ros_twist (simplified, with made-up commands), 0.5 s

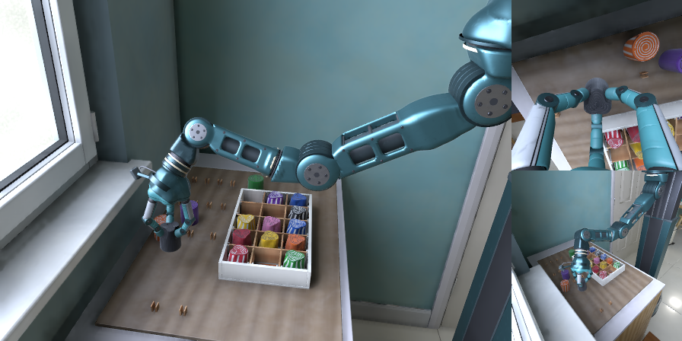R 699 32 122, 9 -2 -100, -70 -72 -4, 30, tips 0 -23 152, 21 12 151, -20 12 152. Base. Camera 396 817 707, 11 -88 -46, -99 -14 3

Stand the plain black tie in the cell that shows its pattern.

twist: {linear: {x: -0.101, y: -0.179, z: 0.057}, angular: {x: 0.00, y: 0.00, z: -0.33}}
gripper: {position: 0.015}
thumb: {thumb_x: 0.000, thumb_y: 0.000, thumb_z: 0.000}
index: {index_x: -0.002, index_y: -0.002, index_z: 0.000}
middle: {middle_x: 0.000, middle_y: 0.000, middle_z: 0.000}
cmd_vel: {linear: {x: 0.000, y: 0.000}, angular: {z: 0.000}}
